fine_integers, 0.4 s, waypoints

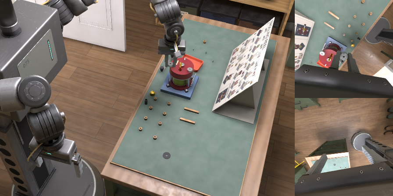R 440 -371 458, 0 0 -100, -99 -10 0, 110. L 527 350 248, 0 1 -100, -94 -34 0, 22. Base. Camera 868 -813 1418, -23 61 -76, 93 37 2
44029,-37083,45828,23331,-21017,40,11000,52741,34962,24750,-25631,18090,87,2213,0,0,0

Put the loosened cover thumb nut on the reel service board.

44020,-37087,45806,23333,-21018,33,11000,51797,28682,15549,-14838,27683,42,1270,-3,0,-3
